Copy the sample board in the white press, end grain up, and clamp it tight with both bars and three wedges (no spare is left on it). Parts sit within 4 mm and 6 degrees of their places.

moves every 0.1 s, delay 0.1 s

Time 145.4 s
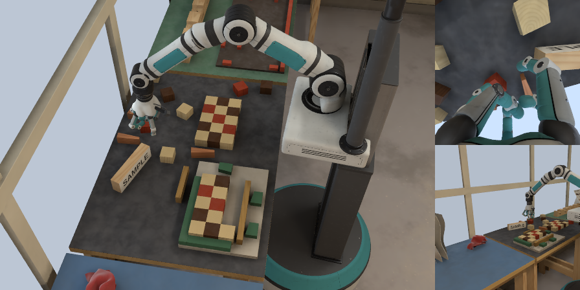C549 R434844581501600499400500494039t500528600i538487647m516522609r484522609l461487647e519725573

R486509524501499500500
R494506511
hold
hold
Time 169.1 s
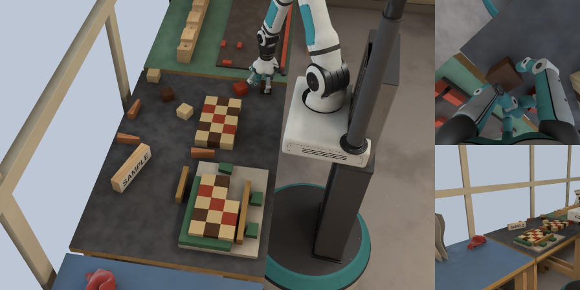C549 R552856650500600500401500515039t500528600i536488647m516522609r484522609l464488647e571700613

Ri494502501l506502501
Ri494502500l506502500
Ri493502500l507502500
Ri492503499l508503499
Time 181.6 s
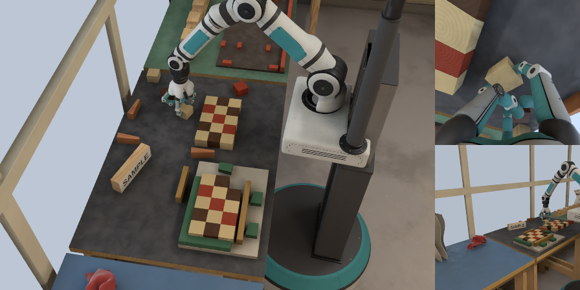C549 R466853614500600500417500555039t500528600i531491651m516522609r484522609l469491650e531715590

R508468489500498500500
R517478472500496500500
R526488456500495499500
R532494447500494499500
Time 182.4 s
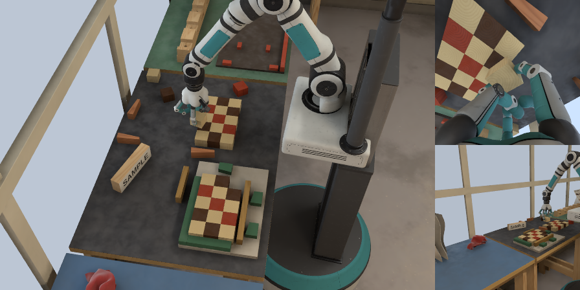C549 R483839584500600500410500543039t500528600i531491651m516522609r484522609l470491650e547697573

R533497444499493499500
R533497445499493499500
R533496445499493500500
R534496444499493500500
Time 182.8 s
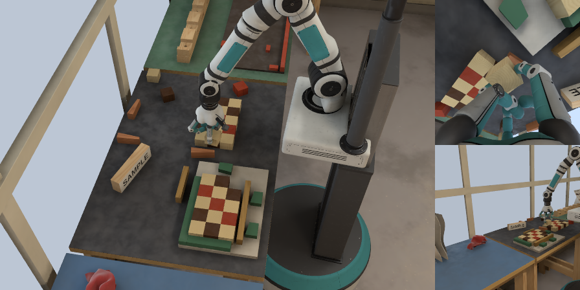C549 R497838559500600500406500533039t500528600i531491651m516522609r484522609l470491650e556692563

R534497444499493500500
R533497445499493499500
R531498448499493499500
R523504461499495499500
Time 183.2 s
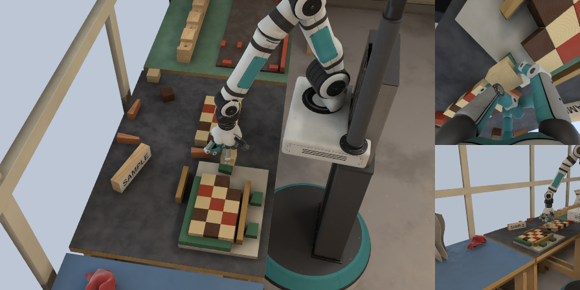C549 R511837534500600501403499523039t500528600i531491651m516522609r484522609l470491650e564689554

R515509476499497500500
R506507489
hold
hold
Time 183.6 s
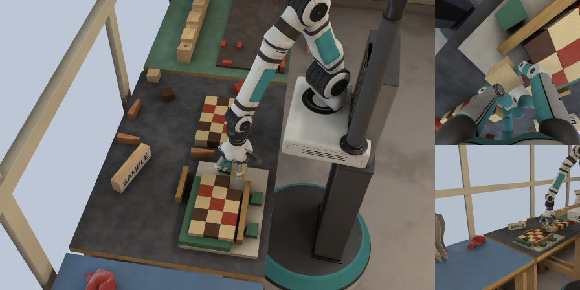C549 R518839522500600501402499518039t500528600i531491651m516522609r484522609l470491650e565690548

R501499501
R501501500
R500509500
R499517501
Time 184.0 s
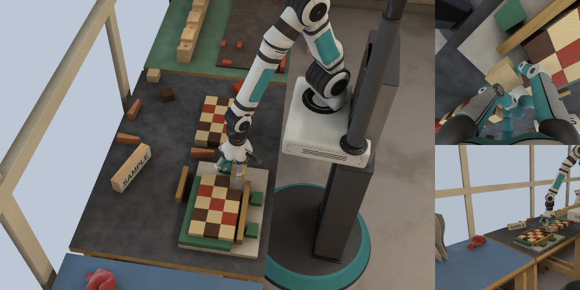C549 R518840522500600500402500518039t500528600i531491651m516522609r484522609l470491650e565690548

R499520501
R499519501500501500500
R499515501
R499510502
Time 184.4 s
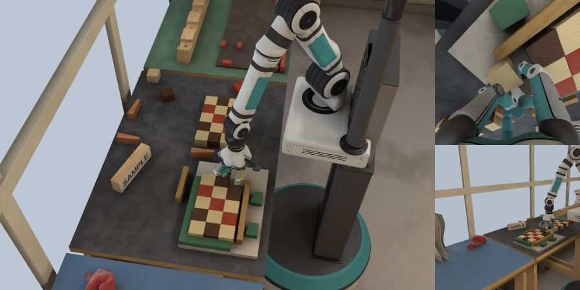C549 R517847522500600500402500518039t500528600i531491651m516522609r484522609l470491650e557694544

R499504501
hold
R501499501
hold
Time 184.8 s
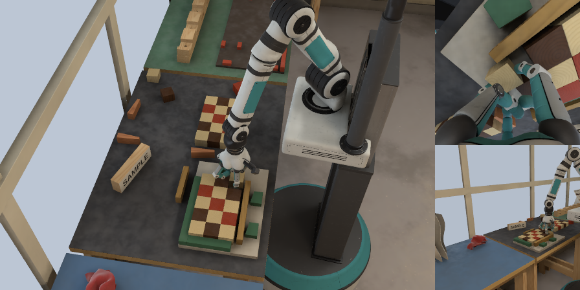C549 R517851522500600500402500519039t500528600i531491651m516522609r484522609l470491650e555696543

hold
hold
Ri507498500l492498500
Ri508497500l493498500
Rl494498499
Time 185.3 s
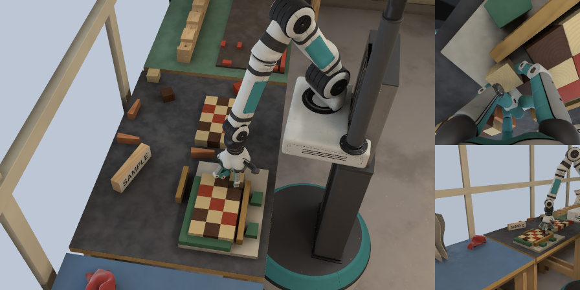C549 R517851522500600500402500519039t500528600i532491651m516522609r484522609l469491650e555696543

Ri504498499l495498499
Ri503499498l497498498
Ri503499498
Ri502499498l500499498
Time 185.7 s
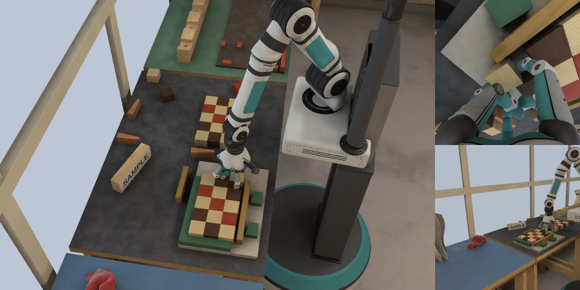C549 R517851522500600500402500519039t500528600i539488650m516522609r484522609l462488648e555696543

Ri500500498
Ri498500498
hold
Rl499500500
hold
R501499500499500500500
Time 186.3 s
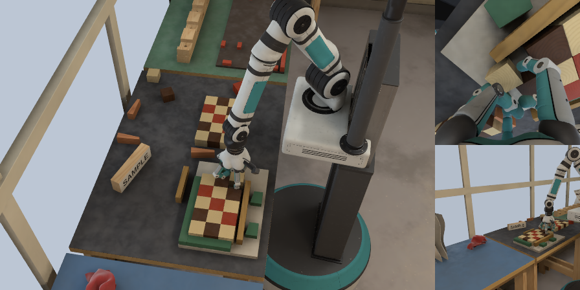C549 R517851522500600500402500519039t500528600i538488647m516522609r484522609l462488647e555696543

R501498500495500501500
R501497501491500501500
R500497502490500501500
R500497502489500502500
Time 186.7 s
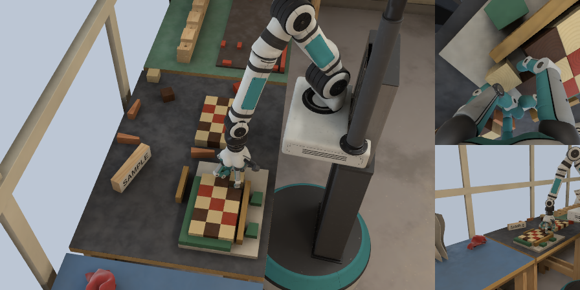C549 R517850522499600491402501519039t500528600i538487647m516522609r484522609l461488647e555695545

R500496501489500502500
R499496496491500502500
R497497487494500501500
R496499482497499501500
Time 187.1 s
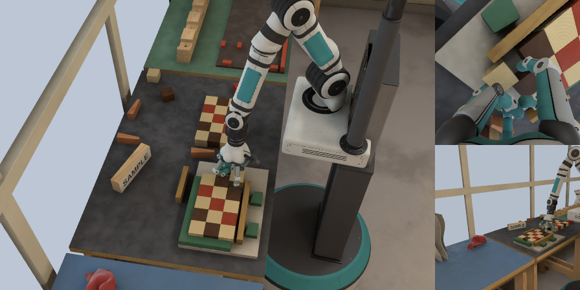C549 R516849520496597478402501519039t500528600i538487647m516522609r484522609l461488647e555694549

R496499481
R498499486
R500499494i501500500
hold
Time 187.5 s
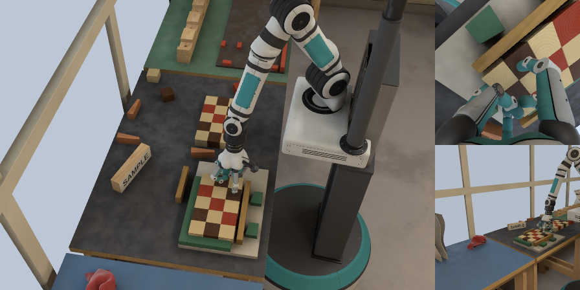C549 R514849513496597476402500518039t500528600i538487647m516522609r484522609l461488647e554695546

Rl501499499
Rl502499499
R501493503
R502481509l502499499
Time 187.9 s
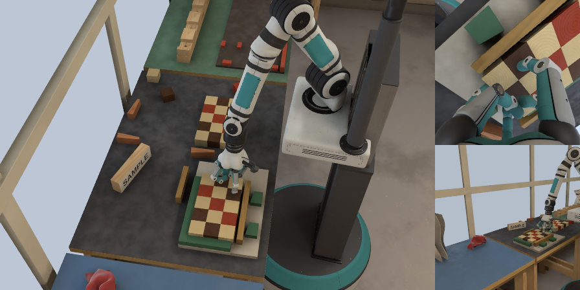C549 R514849513496597476402500518039t500528600i539487647m516522609r484522609l461487646e554695546

R504476508l501500500
R506481500l500501500
R508490483l499501501
R512497463
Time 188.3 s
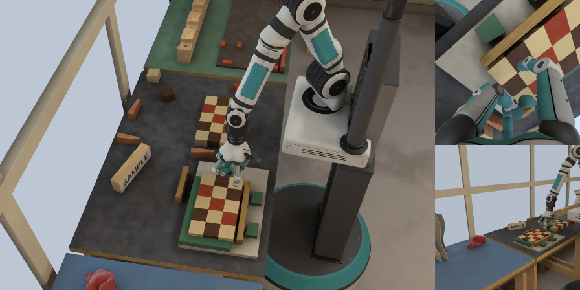C549 R516841515496597476402500518039t500528600i539487647m516522609r484522609l462487646e562691550

R516501449
R518501443
R518501444
R516503450
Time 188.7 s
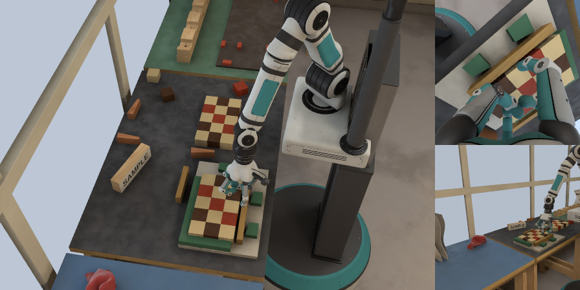C549 R522841491496597477402500518039t500528600i539487647m516522609r484522609l461487647e564692541

R511510464
R506520481
R500522494
R494515500
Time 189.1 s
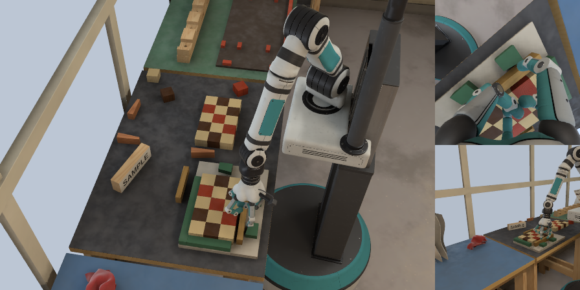C549 R526848478496597477402500518039t500528600i539487647m516522609r484522609l461487647e563697530

R490506502
R487500503
R489499503
hold
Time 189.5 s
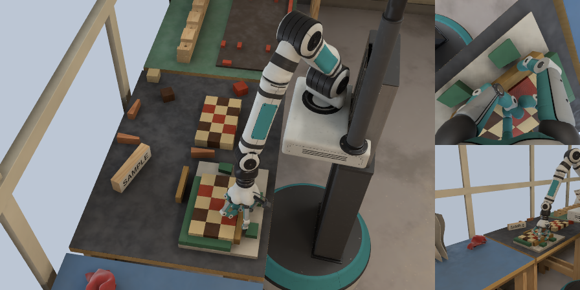C549 R521850478496597476402500518039t500528600i539487647m516522609r484522609l461487647e559700528

hold
Rl499504499
Rl498506499
R503493500501500500500l498507499
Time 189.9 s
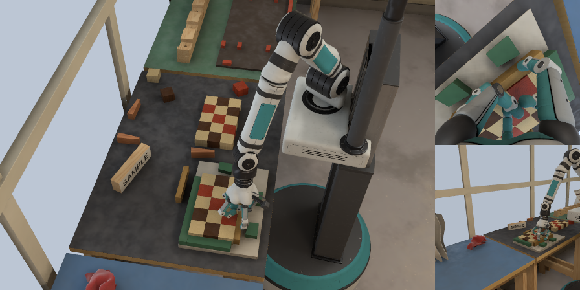C549 R521850478496597476402500518039t500528600i539487647m516522609r484522609l461486646e558700528

R508483499503500499500l498508499
R509477498506500499500l500506500
R506478498511500498500l502501500
R502481498514500498500l502496501
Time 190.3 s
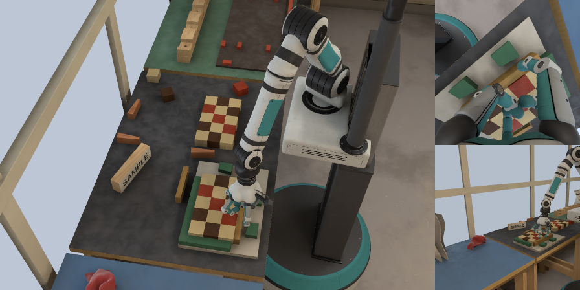C549 R524843477497598483402501518039t500528600i539487647m516522609r484522609l459493646e562697530

R500488499511500499500l501495501
Rl501496500
hold
Rl500499500
